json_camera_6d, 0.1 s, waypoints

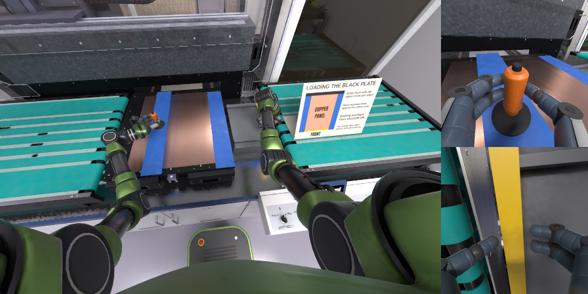R 290 -130 919, 0 56 83, -99 10 -7, 39, tips 0 -29 130, 12 27 131, -12 27 131. L -372 -164 829, 29 -68 67, 95 25 -17, 22, tips 0 20 145, 12 -19 146, -12 -19 146. Base. Camera 842, 0 -56 -83
{"right": {"position": [0.290, -0.130, 0.919], "rotation": [0.125, 0.820, -0.559, -0.992, 0.103, -0.070], "gripper": 0.039, "thumb": [0.000, -0.029, 0.130], "index": [0.012, 0.027, 0.131], "middle": [-0.012, 0.027, 0.131]}, "left": {"position": [-0.372, -0.164, 0.829], "rotation": [0.053, -0.689, -0.723, 0.954, 0.248, -0.166], "gripper": 0.022, "thumb": [0.000, 0.020, 0.145], "index": [0.012, -0.019, 0.146], "middle": [-0.012, -0.019, 0.146]}, "base": [0.000, 0.000, 0.000]}

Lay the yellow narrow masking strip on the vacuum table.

{"right": {"position": [0.290, -0.125, 0.926], "rotation": [0.111, 0.823, -0.557, -0.994, 0.093, -0.061], "gripper": 0.039, "thumb": [0.000, -0.029, 0.130], "index": [0.012, 0.028, 0.131], "middle": [-0.012, 0.028, 0.131]}, "left": {"position": [-0.372, -0.164, 0.828], "rotation": [0.051, -0.692, -0.720, 0.958, 0.238, -0.161], "gripper": 0.007, "thumb": [0.000, -0.009, 0.131], "index": [0.012, 0.005, 0.136], "middle": [-0.012, 0.006, 0.135]}, "base": [0.000, 0.000, 0.000]}
